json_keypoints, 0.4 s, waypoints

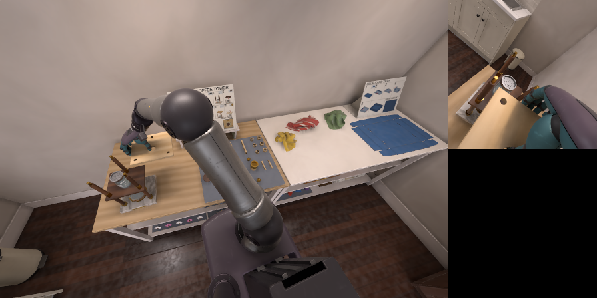R 525 370 358, 2 -1 -100, 4 100 -1, 70, tips 14 5 125, 21 90 125, 5 90 125, -12 91 122, -28 87 109. Base. Camera 13 132 919, 57 -19 -80, -32 -95 0
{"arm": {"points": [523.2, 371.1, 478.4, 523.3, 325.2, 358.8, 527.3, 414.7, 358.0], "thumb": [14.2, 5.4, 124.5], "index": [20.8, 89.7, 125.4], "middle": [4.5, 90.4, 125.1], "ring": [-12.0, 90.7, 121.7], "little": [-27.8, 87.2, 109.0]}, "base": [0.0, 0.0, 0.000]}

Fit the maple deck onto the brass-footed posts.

{"arm": {"points": [503.7, 491.7, 486.5, 506.0, 453.2, 366.9, 508.2, 527.8, 366.2], "thumb": [15.1, 28.4, 122.5], "index": [20.5, 77.8, 125.5], "middle": [4.0, 84.1, 124.3], "ring": [-12.4, 86.3, 121.8], "little": [-27.8, 87.0, 109.0]}, "base": [-0.1, 0.2, 0.000]}
